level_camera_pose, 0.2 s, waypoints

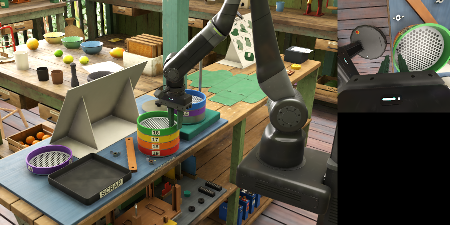R 23 661 1318, 0 100 0, -80 0 60, 24. Camera 796, 0 42 91, 100 0 0
R506665580500600500420500560024

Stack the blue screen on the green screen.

R510656585500600500420500559024
